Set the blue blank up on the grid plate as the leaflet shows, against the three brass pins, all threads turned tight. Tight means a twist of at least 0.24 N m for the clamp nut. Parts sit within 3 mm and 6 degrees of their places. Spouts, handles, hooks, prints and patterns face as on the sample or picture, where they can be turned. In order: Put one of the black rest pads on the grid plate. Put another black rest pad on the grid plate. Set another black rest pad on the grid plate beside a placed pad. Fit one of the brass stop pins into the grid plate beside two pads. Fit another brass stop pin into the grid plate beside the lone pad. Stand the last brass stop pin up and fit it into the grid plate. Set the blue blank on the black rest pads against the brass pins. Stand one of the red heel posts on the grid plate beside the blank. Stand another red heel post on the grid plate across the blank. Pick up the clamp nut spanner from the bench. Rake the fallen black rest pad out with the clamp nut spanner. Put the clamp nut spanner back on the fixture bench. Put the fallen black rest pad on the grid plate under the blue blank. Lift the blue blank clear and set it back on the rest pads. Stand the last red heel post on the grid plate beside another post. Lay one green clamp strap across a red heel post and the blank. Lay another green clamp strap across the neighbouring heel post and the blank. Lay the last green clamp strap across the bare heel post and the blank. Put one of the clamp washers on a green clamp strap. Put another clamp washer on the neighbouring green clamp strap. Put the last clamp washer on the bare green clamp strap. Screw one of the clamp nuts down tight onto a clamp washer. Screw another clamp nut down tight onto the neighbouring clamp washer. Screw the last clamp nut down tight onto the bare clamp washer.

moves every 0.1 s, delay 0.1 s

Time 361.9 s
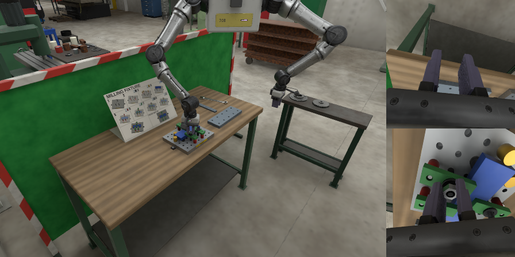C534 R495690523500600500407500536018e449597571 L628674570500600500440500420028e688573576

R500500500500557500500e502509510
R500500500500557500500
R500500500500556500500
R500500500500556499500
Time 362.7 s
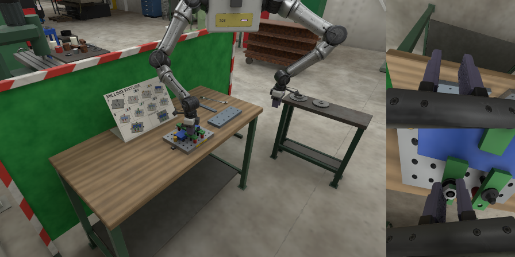C534 R495690523500600500548501588018e453607582 L628674570500600500440500420028e688573576

R500500500500556500500
R500500500500557500500e509511511
R500500500500557499500
R500500500500556499500
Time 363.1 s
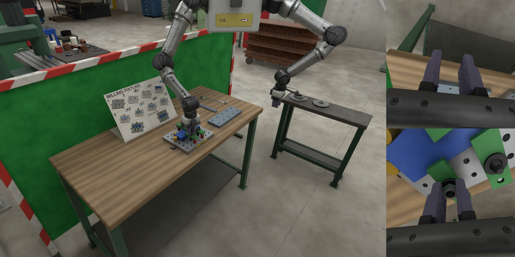C534 R495690523500600500598500522018e457612587 L628674570500600500440500420028e688573576

R500500500500557500500
R500500500500557500500
R500500500500556499500
R500500500500556499500
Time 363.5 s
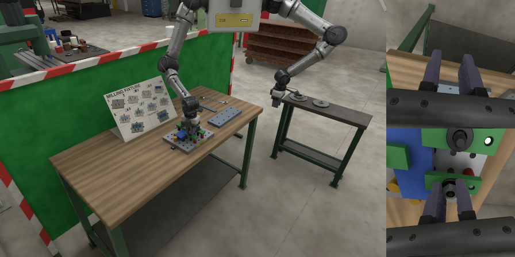C534 R495690523500600500581500441018e464617593 L628674570500600500440500420028e688573576

R500500500500557499500e519511511
R500500500500557499500
R500500500500556500500
R500500500500556500500
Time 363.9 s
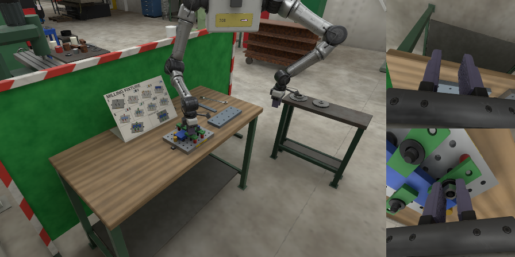C534 R495691523500600500509500400018e473622598 L628674570500600500440500420028e688573576

R500500500500557500500e526509509
R500500500500557500500
R500500500500556499500
R500500500500554499500
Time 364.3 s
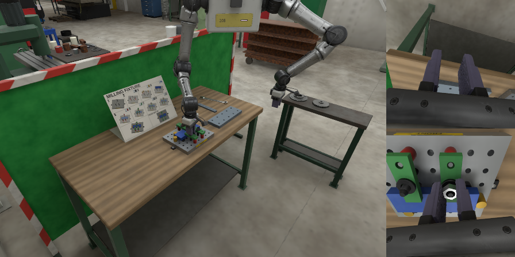C534 R495691523501600500431500427018e486626602 L628674570500600500440500420028e688573576

R500500500500545500500
R500500500500534500510e535501500
R500500500500519500500e531500499
R500500500500507500500
